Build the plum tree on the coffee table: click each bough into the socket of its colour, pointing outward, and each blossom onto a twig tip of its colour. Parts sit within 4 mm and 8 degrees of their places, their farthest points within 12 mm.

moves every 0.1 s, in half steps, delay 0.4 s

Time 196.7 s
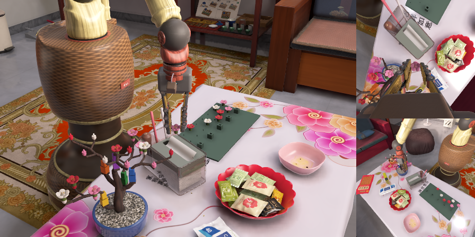C530 R494638488500600501600500493027e451502556

R469464411
R471472421
R476480438
R484496462
R491506480
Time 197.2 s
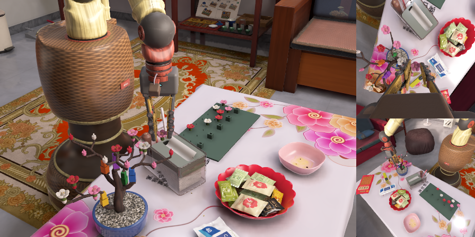C530 R485627463500600501600500494027e445506545

R496510493
R500504500
hold
R500502503
hold
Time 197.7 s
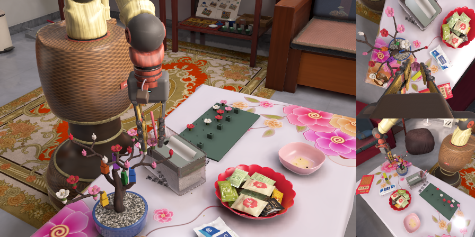C530 R480625450500600500600500494027e442513538

hold
hold
hold
R499498504
R499498507
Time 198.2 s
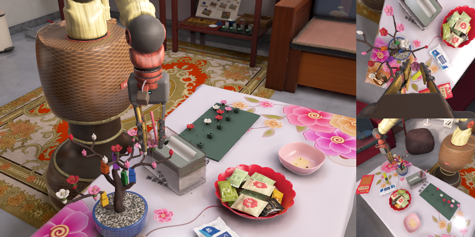C530 R480625450500600500600500494027e443514538

hold
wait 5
R500512503
R501526501
R500540503
R499544501
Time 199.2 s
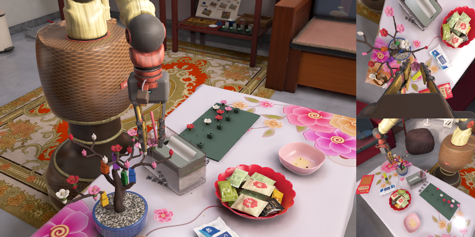C530 R480625451500600500600500494027e442513538

R499536501
R497528503
R499522504
R497524506
R497520506
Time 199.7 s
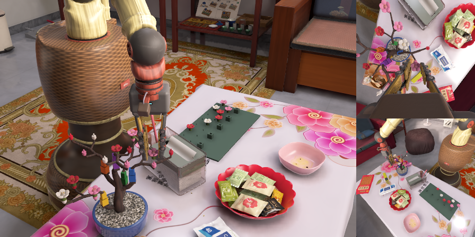C530 R480633450500600500600500494027e443517536

R497522506
R497524506500500500504
hold
R497518506
R497510506501500501504
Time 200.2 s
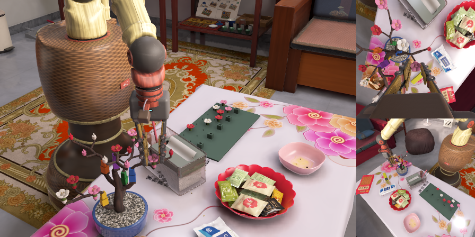C530 R480637451500600500600500494028e444520535

R497502503
R499496501
R499494501
hold
hold
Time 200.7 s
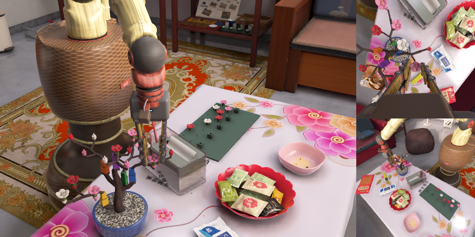C530 R480637451500600500600500494029e444520535

hold
R500494503
hold
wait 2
R499496501500500500510
R499496501500500500509
